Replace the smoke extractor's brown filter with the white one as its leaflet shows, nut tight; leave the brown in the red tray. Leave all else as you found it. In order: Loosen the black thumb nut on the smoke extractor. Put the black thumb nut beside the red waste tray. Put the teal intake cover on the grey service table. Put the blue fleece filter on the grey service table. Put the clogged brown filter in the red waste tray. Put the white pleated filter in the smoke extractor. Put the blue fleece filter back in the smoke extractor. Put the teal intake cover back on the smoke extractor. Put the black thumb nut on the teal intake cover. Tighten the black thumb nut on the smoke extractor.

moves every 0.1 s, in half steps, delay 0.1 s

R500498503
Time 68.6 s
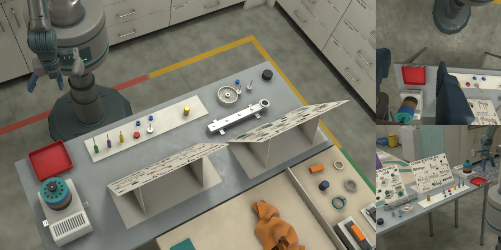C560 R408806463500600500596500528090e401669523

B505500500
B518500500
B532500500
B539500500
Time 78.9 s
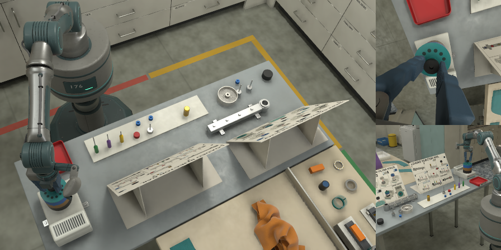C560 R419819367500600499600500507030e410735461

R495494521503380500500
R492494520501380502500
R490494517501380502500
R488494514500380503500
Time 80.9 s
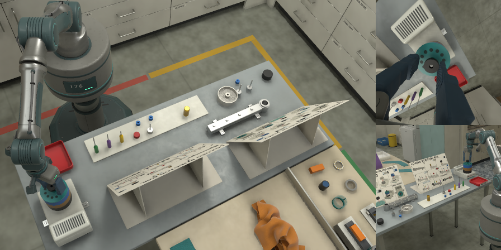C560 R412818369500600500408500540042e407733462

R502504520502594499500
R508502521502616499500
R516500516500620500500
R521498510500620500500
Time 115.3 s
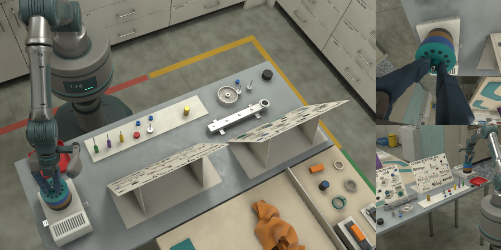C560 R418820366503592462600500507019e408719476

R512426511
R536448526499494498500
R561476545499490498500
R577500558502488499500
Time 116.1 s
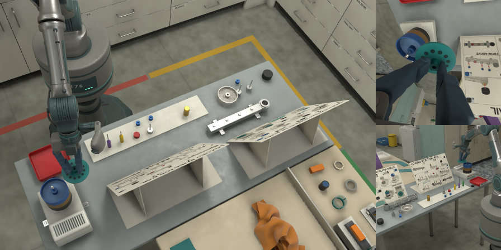C560 R439809381508592462599499517019e415709489

R585524565502486496500
R585526565500488497500
R586526564500488500500
R586524564500486500500
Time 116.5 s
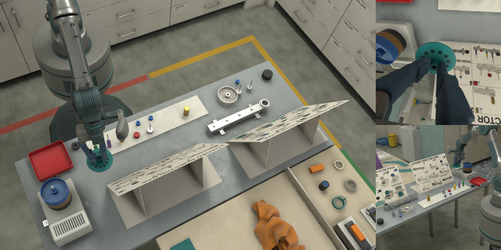C560 R457815394513592463596497527019e420707495

R585524565500486500500
R583524566500488500500
R584528564501488502500
R580538561501486502500
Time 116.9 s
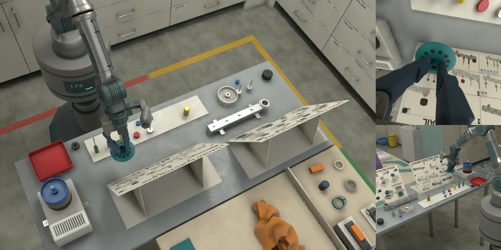C560 R476821408515592464593499536019e428707499

R573550556500486500500
R557562546500490500500
R540572533
R524578520
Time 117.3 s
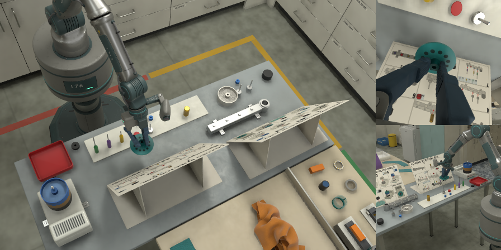C560 R492832419517592465590500544019e437710498

R511582512
R503580508499498498500
R499572506
R498550504
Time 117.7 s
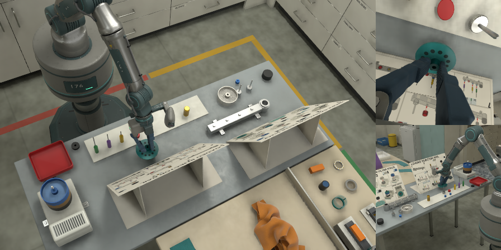C560 R496850422517592466590500545019e445718492

R497530502
R497512502
hold
hold
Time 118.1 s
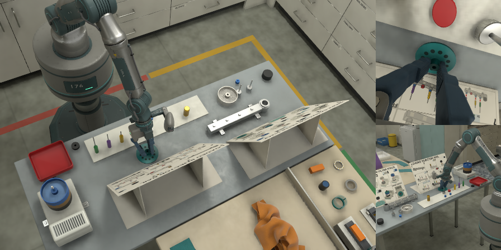C560 R496858422518592465589500545019e448722488

R498500501500500500515
hold
hold
hold
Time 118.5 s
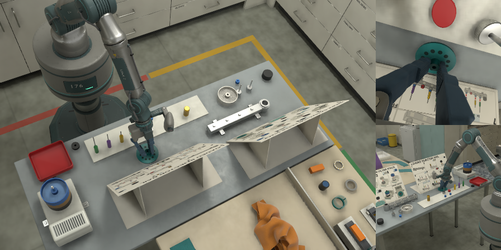C560 R496858422518592466589499545020e448722488

hold
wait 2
R500496503
R502494503
R502494503
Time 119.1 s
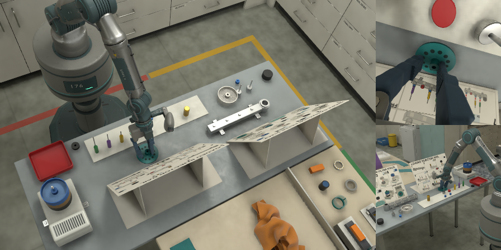C560 R496858422518592466589500545034e448722488

hold
hold
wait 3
R496496501
hold
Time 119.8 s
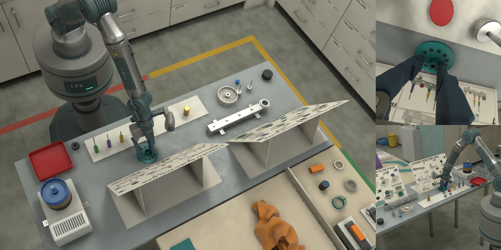C560 R496858423518592466589500545034e448722488

hold
hold
R497464502
R496428501
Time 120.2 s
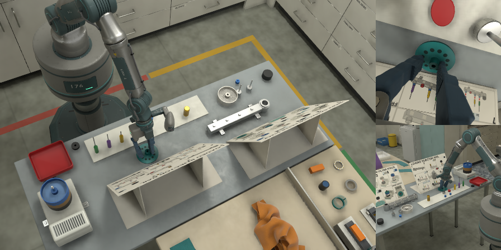C560 R496857422517592466589500545034e448722488

R488402496
R478396489
R463398475500504500500
R447406466500508500500
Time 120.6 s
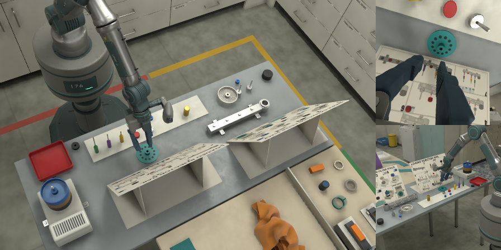C560 R493836421518592465590500545034e440713496

R433422457500510500500
R421436450500514497500
R412454444500514497500
R409462439499514498500
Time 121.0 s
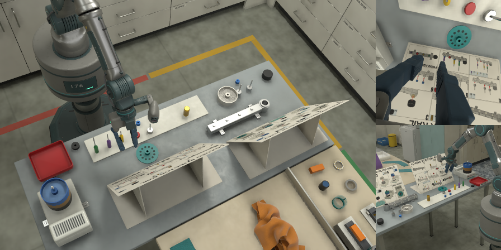C560 R478821411516592464593498537034e429707500

R409468439499514498500
R407468440499514498500
R405468442497512500500
R407468440497514502500
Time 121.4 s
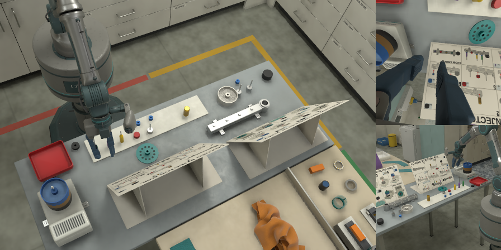C560 R459815397514592463596496527034e421706497

R408468442498514504500
R408468442498514504500
R407468440497514502500
R407470440497514502500
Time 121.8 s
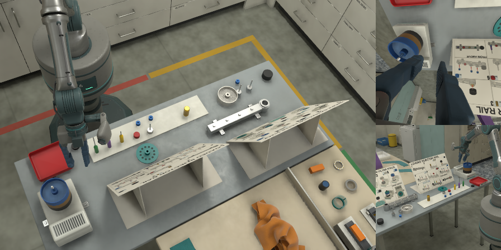C560 R439808384509591460598498518034e415707494

R408480442498516504500
R416494446498516504500
R443524464
R474544484
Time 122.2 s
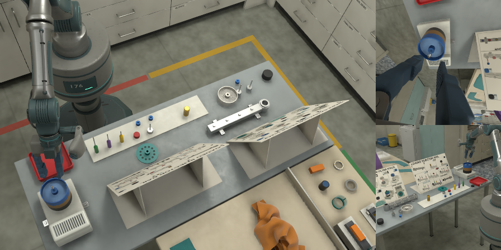C560 R420806372504591459600499507034e409710487

R493534497
hold
hold
hold
